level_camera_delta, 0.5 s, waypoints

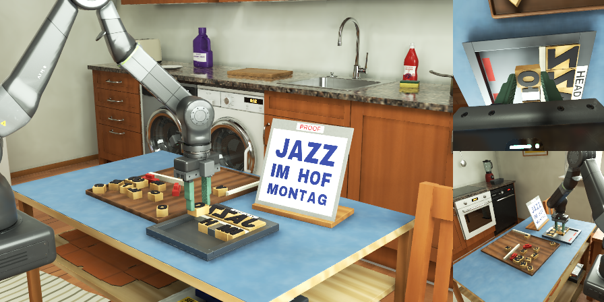R -76 462 1294, 0 100 0, 70 0 71, 41. Base. Camera 530, 0 25 97, 100 1 0

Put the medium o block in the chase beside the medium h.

R502523499500500500495 B500500500
